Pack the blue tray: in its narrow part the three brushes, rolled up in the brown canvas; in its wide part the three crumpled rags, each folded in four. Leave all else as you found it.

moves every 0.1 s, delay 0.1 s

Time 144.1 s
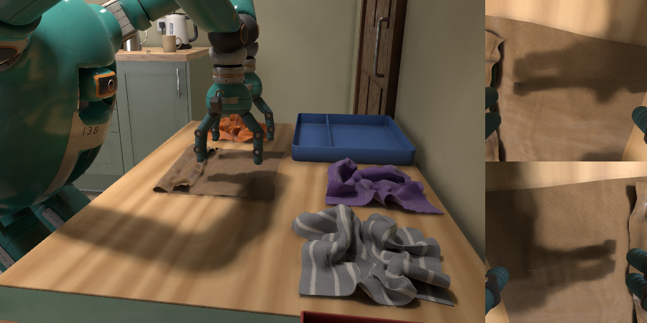C519 R493568444500600500403500526101t500441647i512559648m488560648e461473389 L499568484499600500600501493110t500564646i512437647m488437647e486471547

R503500498500514500500i500500499m500499499 L503500500500486500500t500498500i500505500m500504500e498495497
R503500498500514500500t500506500i500499500m500499500 L503500501500486500500t500498500i500505500m500505500
R503501498500514500500t500515500i500491501m500493501 L504500502500486500500t500497500i500504500
R503500497500514500500t500503500i500494500m500496500e499496502 L504500501500486500500t500497500i500505500m500505500
R503501497500514500500t500499500m500496500 L504501501500486500500t500496500i500504500m500504500
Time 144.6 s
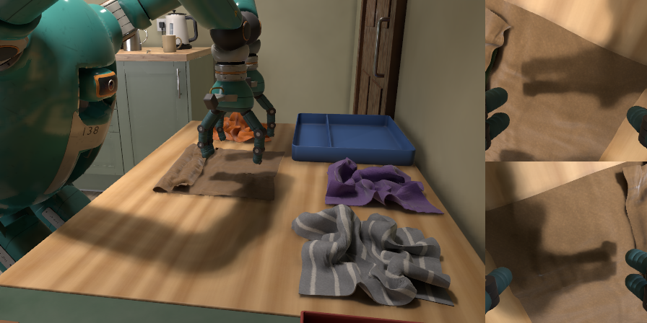C519 R494567443500600500413500548091t500448646i512555647m488557647e460472389 L501567484500600500598500518098t500560646i512444647m488445647e485469546

R504500498500514500500t500496500i500497500m500497500 L504500501500486500500t500493500i500505500m500505500
R504500497500514500500t500499500m500496500 L504500501500486500500t500496500i500504500m500504500
R504500497500514500500t500502500i500495500 L505500502500486500500t500493500i500505500m500505500
R505501497500514500500t500504500m500496500 L505501502500486500500t500497500i500504500m500504500e499497498
R505501497500514500500i500495500m500496500 L505501501500486500500t500494500i500505500m500505500e499497497
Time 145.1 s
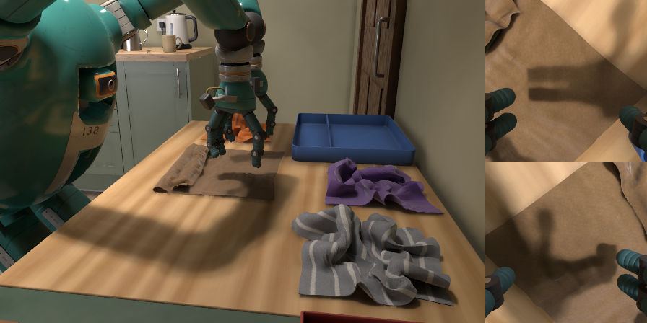C519 R496567442500600500428500570085t500448646i512549647m488551647e460471389 L503567485500600500590500543085t500553646i512451647m488451646e485469546

R505501496500514500500t500503500m500496500 L505501501500486500500t500498500i500504500m500504500e499498498
R505501496500514500500t500502500i500495500m500496500 L506501502500486500500t500494500i500505500m500505500e499498499
R505500496500514500500t500503500m500496500 L506500502500486500500t500497500i500504500m500504500
R506500496500514500500t500507500i500495500m500496500 L506501502500486500500t500493500i500505500m500505500
R506502495500514500500t500503500i500496500m500496500e500498502 L507502502500486500500t500498500
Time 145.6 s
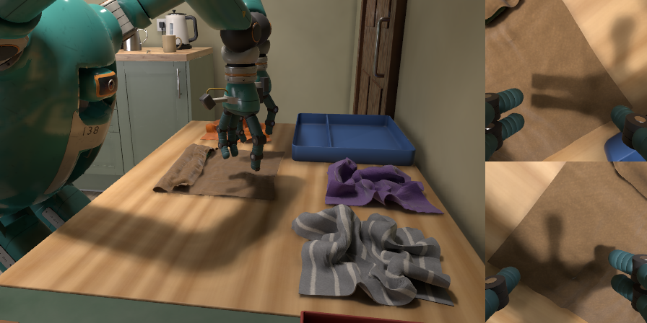C519 R499568440500600500449500586074t500453646i512542647m488546647e460471389 L506568486500600500576500565072t500546646i512457646m488457646e485468545

R506502495500514500500t500506500i500495500m500496500 L507501502500486500500t500488499i500511499m500511499
R506501496500514500500i500496500m500495500 L507501502500486500500t500496500i500505500m500505500
R507502495500514500500t500504500i500495500m500495500 L507502502500486500500t500495500i500505500m500505500
R507502495500513500500t500505500i500496500m500495500 L508502502500487499500t500497499i500502500
R507502495500513500500t500505500i500495500m500495500 L508502503500487499500t500489498i500508499m500508499
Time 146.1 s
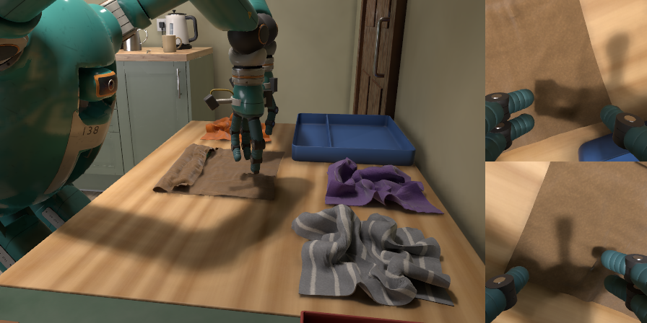C519 R502569437500600500473500596060t500460646i512536647m488539647e460471390 L510569487500600500556500583055t500538646i512466646m488466646e485469544

R507502495500514500500t500505500i500496500m500495500 L508502503500486500500t500495500i500503500m500503500
R507502495500514500500t500505500i500495500m500495500e501499503 L508503502500486500500t500494500i500505500m500505500
R508503494500514499500t500505500i500495500m500494500e501499503 L509503502500486500500t500485497i500512498m500512498
R509503494500514499500t500505500i500495500m500494500e501500502 L509503503500486500500t500496501i500504501m500504501e503507503
R508503494500514500500t500506500i500496500m500494500 L509503503500486500500t500497500i500503500m500503500
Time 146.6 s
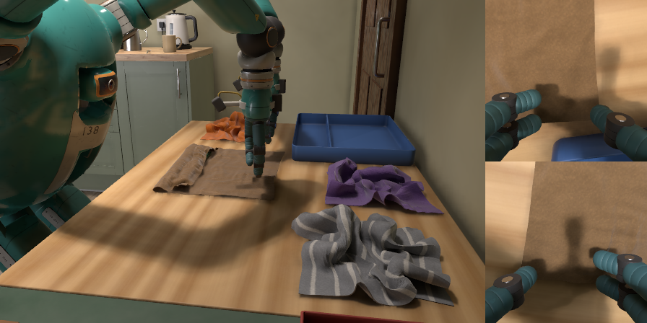C519 R506570435500600500498500600046t500468646i512530647m488532647e461472391 L514570488500600500534500594035t500526644i512474646m488474646e486470544

R508503494500513500500t500504499i500497499m500497499 L509503503500487500500t500505502i500498501m500498501
R505502496500508500500t500512497i500490498m500490498 L506502502500492500500t500503501
R502501499500503500500t500504499i500497499m500496499
Rt500509498i500493499m500492499
R499500500t500496501i500504501m500503501
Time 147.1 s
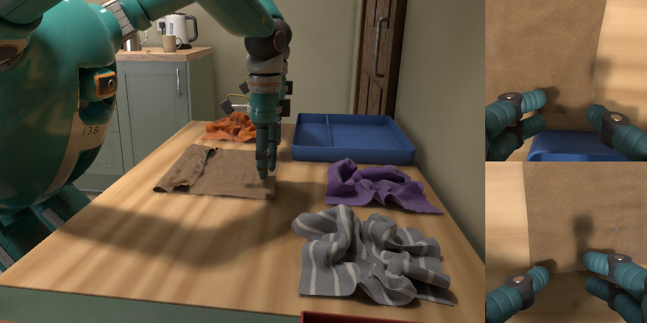C519 R509571432500600500516500599026t500478644i512521645m488522646e462473391 L518571489500600500516500599033t500526645i512476646m488476646e487472544

L500500499
R501505498t500494502m500504501 L500505498
R502510497t500497501m500502500 L500509497i500499500m500499500
R502512497 L501511497
R501511498 L501511497
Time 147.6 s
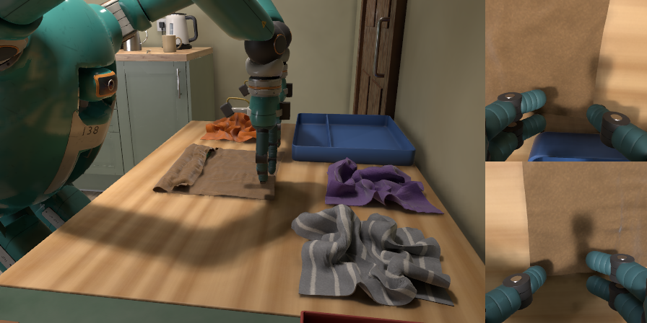C519 R509573432500600500516500599033t500474645i512524646m488525647e462474391 L518573489500600500517500599033t500526646i512475646m488476646e487473544

R501509499 L500511498
R500509499 L500509499
R500508499 L500508499
R500508500 L500508500
R501507500e502506499 L500507500
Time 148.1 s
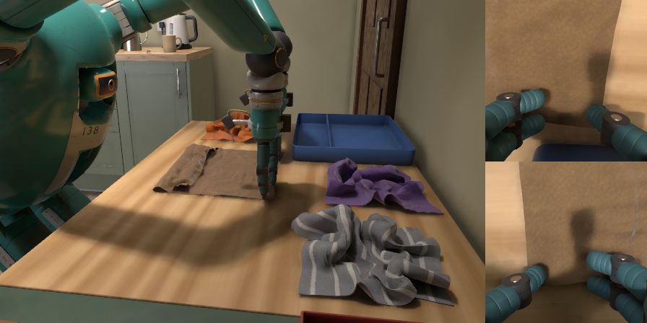C519 R510578431500600500516500599034t500474645i512525646m488525646e464477391 L518578488500600500517500599034t500526646i512475646m488475646e489477542

R500506500e501508496 L501505500
Re500506496 L501503500e500499497
L500502500
hold
Ri500501500
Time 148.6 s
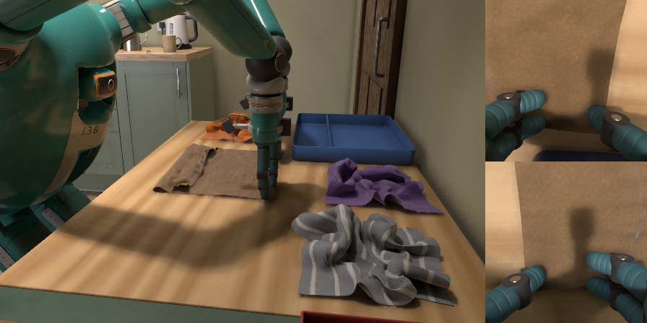C519 R510580431500600500516500599034t500474645i512524646m488525646e464480390 L518580488500600500517500599034t500526646i512475646m488475646e489477541

R500503500 Lt500498500i500502501m500502501
R500503501t500506498i500496499m500496499 L500502498t500493498i500504499m500504499
R500503503t500514496i500490498m500490498 L499502497t500485495i500511497m500511497
R500503504t500524490i500482494m500482494 L499502497t500476490i500518494m500518494
R500503504t500528486i500477491m500477491 L500501497t500474488i500521493m500521493
R500501503t500521490i500481493m500481493 L500500496t500482492i500516495
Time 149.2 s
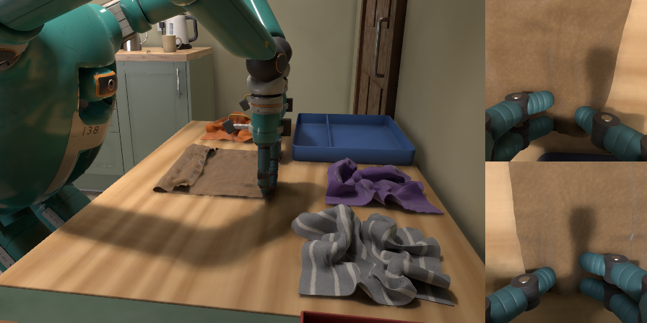C519 R510581432500600500516500599011t500488641i512515644m488516644e465480391 L518581487500600500517500599009t500511641i512485644m488485643e489478540

R501500503t500507499i500491498m500491498 L499500496t500494500i500507499m500507499
R501500503t500482511i500512507m500512507 L499500497t500518510i500489506m500489506
R500500503t500483510i500511506m500511506 L500500498t500515509i500490505m500490505
R500500503t500487507i500508504m500508504 L500500498i500493503m500493503
Rt500497502i500502502m500502502 L499501498t500502502i500499502m500499502
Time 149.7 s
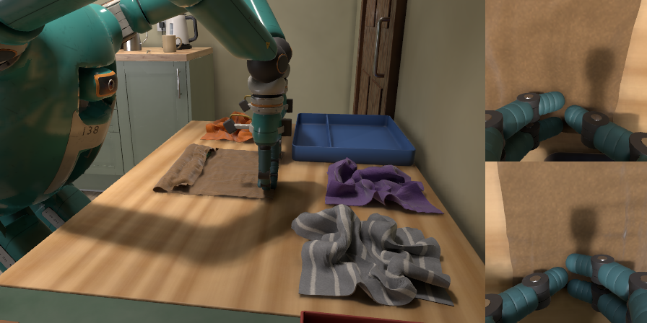C519 R510580434500600500516500599003t500490643i512510644m488510644e465480392 L517581485500600500517500599005t500511644i512489645m488489645e490478539

R500503501t500504499i500498500m500497500 L500501498t500495498i500504499m500503499
Rt500512495i500492497m500491497 Lt500487494i500510496m500510496
Rt500516492i500489495m500488495 L500502499t500484492i500512495m500512495
Rt500511495i500492497m500492497 Lt500491496i500507497m500507497
Rt500502500i500497500m500498500 L500500500t500510505i500494504m500494504
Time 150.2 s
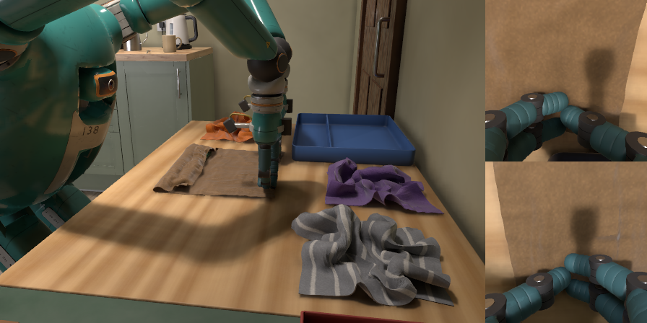C519 R510581435500600500516500599000t500497640i512506643m488505643e466481392 L517581484500600500517500599000t500503641i512495643m488494643e490478538

Rt500502500m500498500 Lt500508505i500495504m500496504
R500501500t500505499i500495499m500496499 Lt500504503i500498502m500497502
Rt500504499 Lt500503501i500497501m500497501
Rt500512494i500489496m500490496 Lt500493497i500505498m500504498
Rt500520487i500481491m500483491 Lt500483491i500513494m500513494
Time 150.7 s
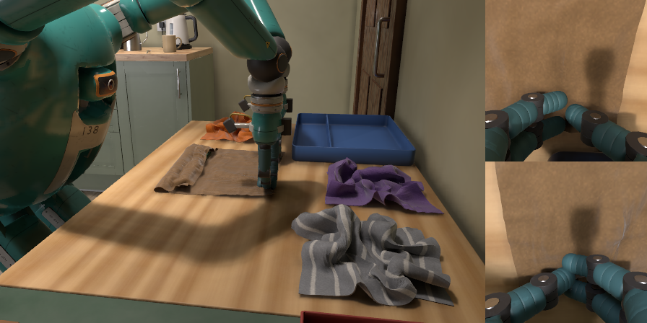C519 R510581435500600500516500599000t500499641i512505644m488504644e466481392 L517581484500600500517500599000t500509644i512493646m488492645e490478538

Rt500521486i500481490m500482490 Lt500474483i500521489m500521489
Rt500520486i500481490 Lt500477484i500520489m500519489
Rm500484491 Lt500479486m500518491
Lm500517491
Rt500519487
hold
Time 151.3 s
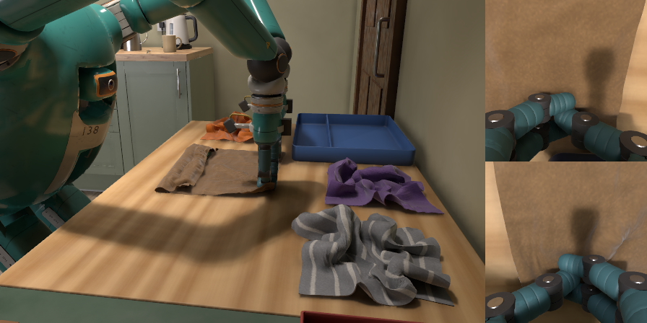C519 R510581435500600500516500599000t500502640i512502643m488500643e466481392 L517581484500600500517500599000t500499640i512499643m488499643e490478538

hold
Ri500482490 Li500517491
R500500500m500484491 L500499500t500487491i500512494m500511494
R499498500 L500497500t500492495i500507497m500507497
R499494499 L499494500t500498499i500502499m500502500
R499492499 L499491501t500503501i500498501m500497501
R498491500 L498490501t500507502i500495502m500494502
R497490501 L497490501t500507502i500495502m500495502
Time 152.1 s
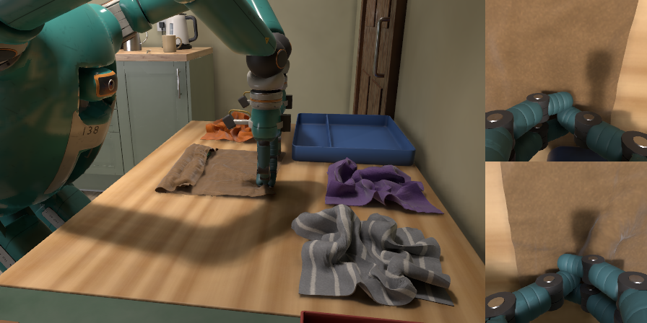C519 R510578434500600500516500599000t500503640i512501643m488499642e465479392 L517578484500600500517500599000t500502641i512497645m488496644e489477539

R496488500500500499500 L496490501500500499500
R495488500500500498500 L495489502500500498500t500502502i500498501
R493488500499500498500e493486499 L494488502500500498500t500503502i500501501m500501501
R492487500499500497500e492484499 L493487502499499497500t500501502i500502501m500502501
R491486501499500497500 L492486502499499496500t500499501m500503500e495491512
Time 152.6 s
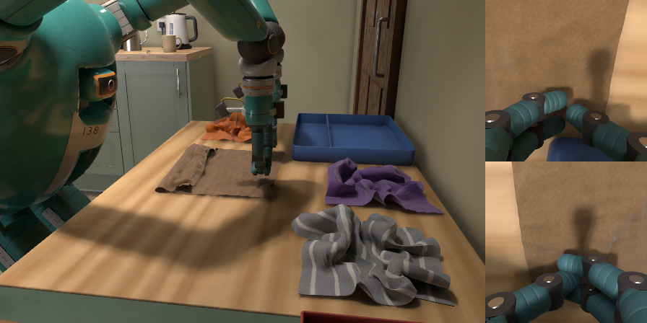C519 R507572435503600499516500599000t500502640i512501643m488499642e462474390 L514572485503600500517500599000t500509644i512493647m488493647e487472541

R490485501500500496500 L490485502499500496500t500498501
R488485501500500496500t500517489i500484492m500487493e489489490 L489485503500500496500t500498499i500502499e494491513
R487483501499500495500t500511493i500489495m500492496e488491488 L488483503499500495500t500488494i500512495m500511495e493490513
R490488501499500496500t500506496i500494497m500496498e491494492 L491488502499500496500t500477486i500521489m500520489e495492510
Rt500500499i500498499m500500501 L496495501t500474483i500523487m500523487e498497504
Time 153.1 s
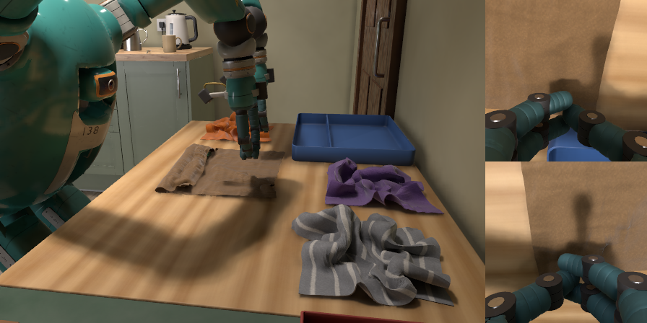C519 R501564435511599498516500599000t500502641i512502644m488500643e456468386 L509564486511599498516500599000t500505643i512498646m488498645e484467548

R500499500t500495502i500503502m500505503 Lt500482488i500515491m500516491
Rt500493503i500504502m500506503 Lt500489493i500509494m500510495
Lt500496497i500504497m500504498
Rt500494502m500506502 Lt500502500i500499500m500499500
R501501500t500493502i500503501 L501501500t500502501i500498501m500498501
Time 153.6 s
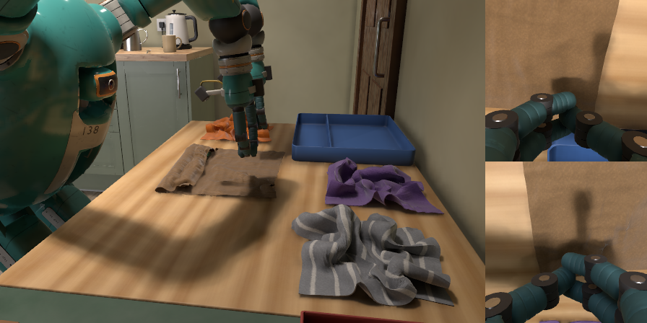C519 R501563435512599498516500599000t500499641i512505646m488502645e455467386 L509563486512599498516500599000t500504642i512499645m488499645e483466549

R504503500501500501500t500491502i500505501m500509502 L504503499500500501500t500505501i500495501m500495501
R507505501501500502500t500485503i500510502m500514503 L506505498500500502500t500510502i500488502m500488502
R507505501501500503500t500487502i500509501m500512502 L506506498500500503500t500512502i500486502m500487502
R507505501t500489501i500509500m500510501 L506505498500500503500t500509502i500489501m500489501
R506506500501500502500t500494501m500505500 L506505498500500502500t500506501i500492500m500493500
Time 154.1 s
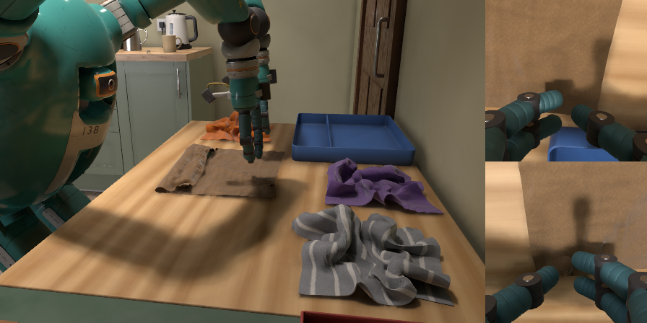C519 R503565435509600500516499599013t500484644i512514647m488515648e457469386 L511565486509600498516501599010t500515644i512487647m488487647e485468548

R506506500501500502500t500495501i500506500m500505500 L505506498500500502500t500506501i500493500m500493500
R506506500501500502500 L505506498500500502500t500505500
R506505500501500502500t500495501i500505500m500505500 L505506498500500502500t500506500i500494500m500494500
R505505500t500497500m500503499 L505505498499500502500t500504500i500496500
R505506500500500502500t500495500i500505499m500505499 L505505499t500505500i500495499m500495499
